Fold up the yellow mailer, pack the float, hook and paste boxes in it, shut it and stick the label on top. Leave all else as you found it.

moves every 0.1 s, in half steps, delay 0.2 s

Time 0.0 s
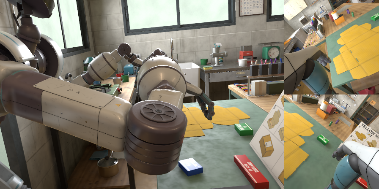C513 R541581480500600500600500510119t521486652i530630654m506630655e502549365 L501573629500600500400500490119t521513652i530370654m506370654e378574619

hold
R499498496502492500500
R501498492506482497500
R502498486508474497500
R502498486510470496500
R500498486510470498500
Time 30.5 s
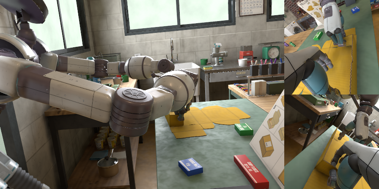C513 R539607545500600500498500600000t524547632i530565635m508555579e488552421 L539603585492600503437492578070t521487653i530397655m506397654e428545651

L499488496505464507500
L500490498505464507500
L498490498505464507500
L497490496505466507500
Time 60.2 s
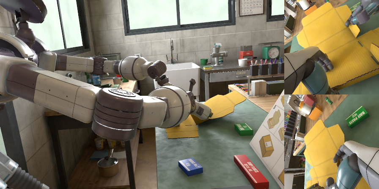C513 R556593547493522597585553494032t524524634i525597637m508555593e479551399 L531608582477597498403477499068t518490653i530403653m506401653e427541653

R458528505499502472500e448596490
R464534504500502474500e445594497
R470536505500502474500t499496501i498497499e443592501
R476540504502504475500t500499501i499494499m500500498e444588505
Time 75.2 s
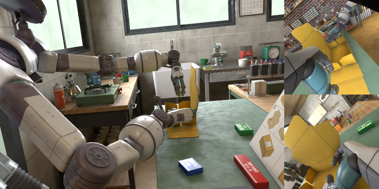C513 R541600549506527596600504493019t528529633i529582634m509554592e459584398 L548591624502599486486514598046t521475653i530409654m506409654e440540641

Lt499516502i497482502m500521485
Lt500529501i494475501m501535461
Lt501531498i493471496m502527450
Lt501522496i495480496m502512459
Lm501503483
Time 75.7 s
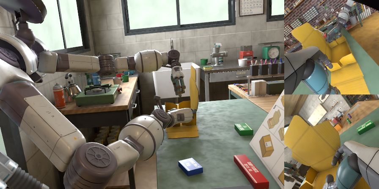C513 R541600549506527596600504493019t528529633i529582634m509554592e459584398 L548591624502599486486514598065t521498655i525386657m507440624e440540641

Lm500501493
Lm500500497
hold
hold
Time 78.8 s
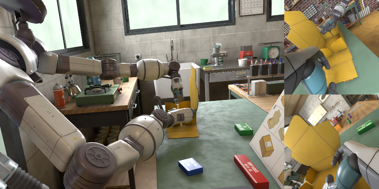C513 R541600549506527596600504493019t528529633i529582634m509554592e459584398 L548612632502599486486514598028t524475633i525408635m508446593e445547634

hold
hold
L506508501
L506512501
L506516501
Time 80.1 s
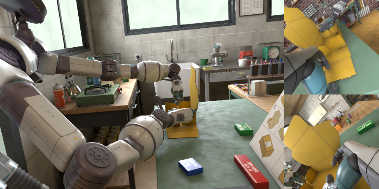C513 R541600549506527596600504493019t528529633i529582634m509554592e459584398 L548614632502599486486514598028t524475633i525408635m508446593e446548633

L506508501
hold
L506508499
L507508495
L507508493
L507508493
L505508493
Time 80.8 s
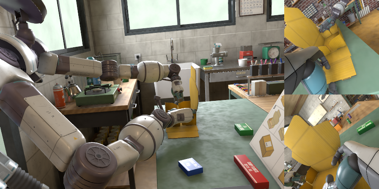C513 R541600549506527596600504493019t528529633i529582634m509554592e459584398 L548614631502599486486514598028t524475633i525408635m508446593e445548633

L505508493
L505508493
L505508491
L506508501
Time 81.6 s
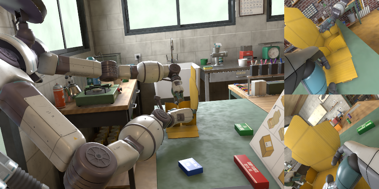C513 R541600549506527596600504493019t528529633i529582634m509554592e459584398 L548614630502599486486514598028t524476633i525408635m508446593e445549634

hold
L506508497
L505506493
L505500493t501499499
L507492493
L507482491
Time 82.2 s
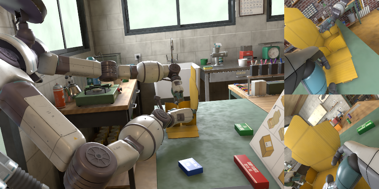C513 R541600549506527596600504493019t528529633i529582634m509554592e459584398 L547614630502599487487514598029t524476634i525408635m508446593e444549635

L506478487
L505478483t501497498
L507478481
L508480476
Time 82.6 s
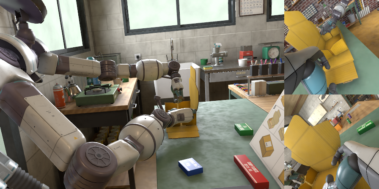C513 R541600549506527596600504493019t528529633i529582634m509554592e460584398 L547608629502599487486513598030t524477634i525408635m508446593e442548637

L508482472t501497498
L505486469
L505490469t501497499
L505496469
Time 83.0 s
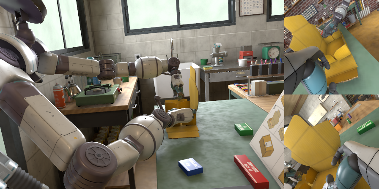C513 R541600549505527596600504493019t529529633i529582634m509554592e460584398 L547603626502599487487513598028t525476633i525408635m508446593e441547639

L507500466
L505504467t500499501e493502507
L505506469t499500501
L505510471t499501502
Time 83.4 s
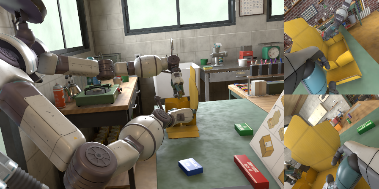C513 R541600549505527596600505493019t529529633i529582634m509554592e460584398 L547599619502599487487513598026t526473631i525408635m508446593e439547641

L505514469t499502502
L505518469t498502503
L506518473t498504504i500499501
L508500499t496510511i498496507
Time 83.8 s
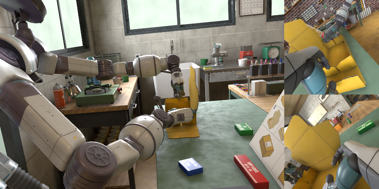C513 R541600549505527596600505493019t529529633i529582634m509554592e460583398 L546599612502599487486513598025t525473631i525408635m508446593e437548642

L509482529t497517517i497493512
L510482551t494519518i498491516
L509500555t492515512
L510518549494500501500t498506505i500496505
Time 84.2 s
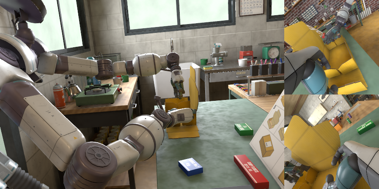C513 R541600549505527596600505493019t529529633i529582634m509554592e460583398 L546594616502599487486513598045t521488649i522399649m508446593e437546642

L510530537492500499500t502502501i500495502
L507550517486500498500t505499500e510514488
L506558497480500499500t503498499
L503542479473500498500
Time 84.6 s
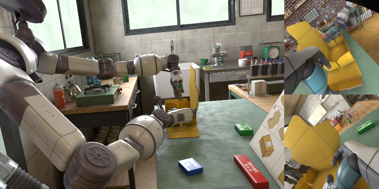C513 R541600549505527596600505493019t529529633i529582634m509554592e460583398 L547597623503598482487518597054t519494654i521393654m508446593e439546641

L501516467469500495500
L499494472467500495500
L502482475469500497500
L504476473
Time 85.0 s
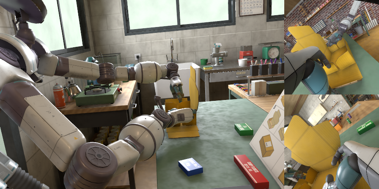C513 R541600549505527596600504493019t529529633i529582634m509554592e460584398 L546603617506592462488538592053t521492653i522392655m508446593e439552638

L505474467498500500500
L504472461509500503500t500498501
L503474459515500504500
L505476455519500503500t501496501e487482520
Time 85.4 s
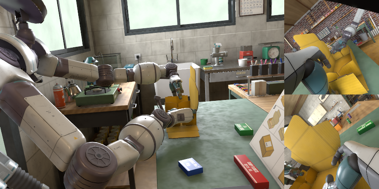C513 R541600549505527596600505493019t529529633i529582634m509554592e460584398 L545595610506589456488545589056t521495653i522392655m508446593e436555640

L504480453517500503500e493482517
L504486453515500504500t502494500e496486511
L504492451512500502500t502494500e499494504
L504498449511500502500t502494500e500494502
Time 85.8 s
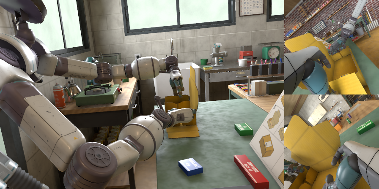C513 R541600549505527596600505493019t529528633i529582634m509554592e460584398 L544590602505594467487533593056t520495653i522392655m508446593e434552643

L504504449511500502500
L504512449511500502500t502495500
L504510453509500503500t502495500
L505484483507500503500
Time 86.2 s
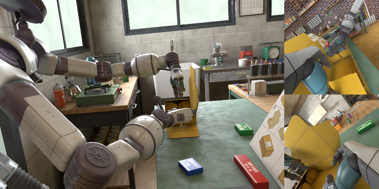C513 R541600549505527596600505493019t529529633i529582634m509554592e460584398 L544588591504597477487523596053t521492653i522392655m508446593e434550643

L509454517504500501500
L511444543504500501500t501499501e504462510
L511454555504500501500t501500501e504460510
L513466565504500501500t500501500e504462510
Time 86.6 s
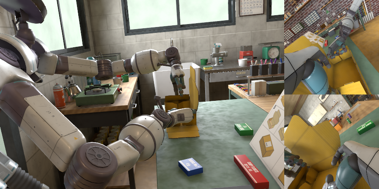C513 R541600549505527596600505493019t529529633i529582634m509554592e460584398 L544581590503598483487518598050t522489653i522392655m508446593e436547643

L513478569505500503500t499503500e507472503
L511492545t499503499
L511500516
L508508501502500500500
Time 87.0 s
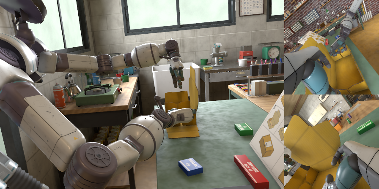C513 R541600549505527596600505493019t529529633i529582634m509554592e460584398 L545573603502599486487515598051t522491654i522392655m508446593e437540645

hold
hold
hold
Lt500503500i500497500
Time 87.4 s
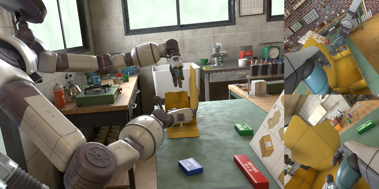C513 R541600549505527596600505493019t529529633i529582634m509554592e460584398 L545573604502599486487514598053t522492653i522392655m508446593e437539645

Lt500509501i500490500
Lt500515500i500483499
Lt500517499i500484498
Lt500512498i500490498
hold
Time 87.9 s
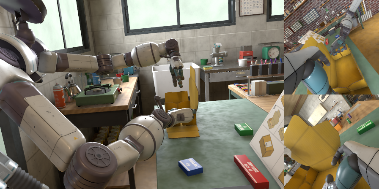C513 R541600549505527596600505493019t529529633i529582634m509554592e460584398 L545573604502599486487514598077t522508653i521374654m508446593e437539645

hold
Lt500501500
hold
hold
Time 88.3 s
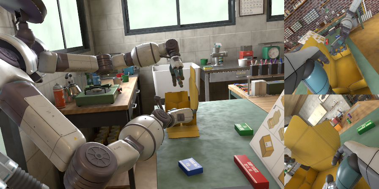C513 R541600549505527596600505493019t529529633i529582634m509554592e460584398 L545573604502599486487514598085t521514652i521370653m508446593e437539645

L507512543t500493502i500502501
L508518584500502502500t500490502i500505502
L507522604500504502500t500489501i500508502
L506522600500506502500t500490500i500509501e513478492
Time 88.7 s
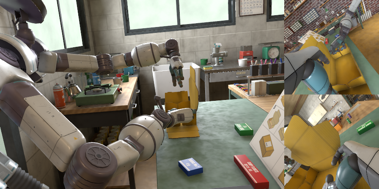C513 R541600549505527596600505493019t529529633i529582634m509554592e460584398 L545574612502599486487514598078t522508654i521373654m508446593e437539645

L506520600t500491499i500509500
L505522594500504500500t500491500i500509500
L505538568496504501500t500490500i500510500
L506554537494502501500t500489500i500510500
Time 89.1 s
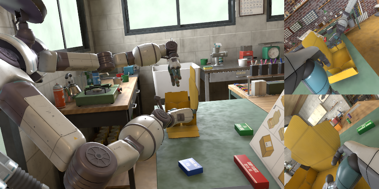C513 R541600549505527596600505493019t529529633i529582634m509554592e460584398 L545578633502599485491515598059t522495653i521386655m508446593e441535642

L508566509490502500500t500490500i500510500
L509564490488500500500t500491500i500510500
L506548477486500500500t500491500i500511500
L505530471488500500500t500491500i501511500
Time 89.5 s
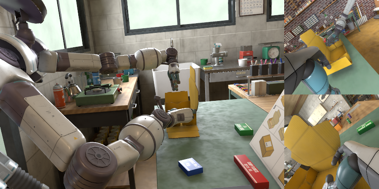C513 R541600549505527596600505493019t529529633i529582634m509554592e460584398 L545588637502597477492523597040t522482653i521399655m508446593e444539637

L505516469488500500500t500491500i501511500
L505514467488500500500t500491500i501511500
L504512465486500498500t499492500i500506500e487520508
L504512465486500500500t500497500i500505500
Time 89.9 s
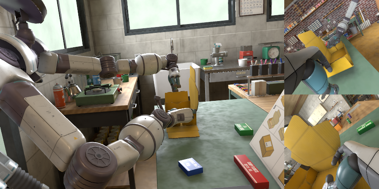C513 R541600549505527596600505493019t529529633i529582634m509554592e460584398 L544592629503595468492532594021t522471654i523413655m508446593e443544637

L504512465486500500500i500502500
L506512464488500500500t501495499i501507499m500500499
L505512467488500498500t501489497i502511497m500501496
L505510467486500498500t500499500i500499500m500500501
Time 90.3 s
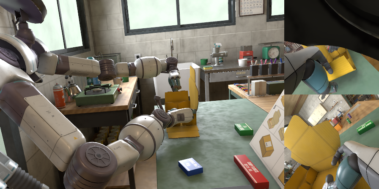C513 R541600549505527596600505493019t529529633i529582634m509554592e460584398 L544592621503591459492541591014t522467653i523420655m508446593e441548638

L502510465486500500500i499493502m500500502
L504510465486500500500i498490502m500499502
L506512464486500500500i499493501
L506512464488500500500i499495501
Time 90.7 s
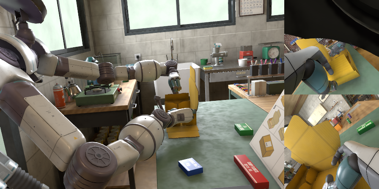C513 R541600549505527596600505493019t529529633i529582634m509554592e460584398 L543592614504587451493549587012t521465653i523419655m508446593e438554638

L506512464488500500500
L504510465488500500500e492518499
L505512467490500500500i499500500
L506512473494502499500i500501500
